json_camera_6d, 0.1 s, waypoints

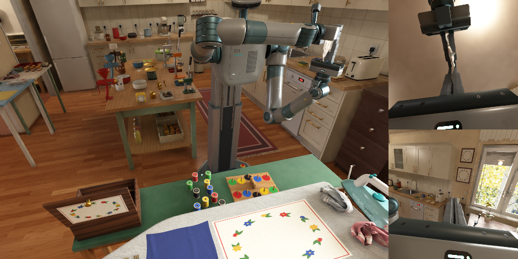R 604 -427 886, 81 -34 48, 58 42 -69, 2. L 606 -404 901, -3 -84 -54, 59 42 -69, 2. Base. Camera 1633, -3 -84 -54
{"right": {"position": [0.604, -0.427, 0.886], "rotation": [-0.030, -0.841, -0.540, 0.583, 0.424, -0.693], "gripper": 0.002}, "left": {"position": [0.606, -0.404, 0.901], "rotation": [-0.809, 0.336, -0.482, 0.587, 0.423, -0.690], "gripper": 0.002}, "base": [0.000, 0.000, 0.000]}

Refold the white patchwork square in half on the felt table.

{"right": {"position": [0.604, -0.427, 0.886], "rotation": [-0.035, -0.840, -0.542, 0.582, 0.424, -0.694], "gripper": 0.014}, "left": {"position": [0.606, -0.404, 0.900], "rotation": [-0.809, 0.337, -0.482, 0.588, 0.420, -0.691], "gripper": 0.000}, "base": [0.000, 0.000, 0.000]}
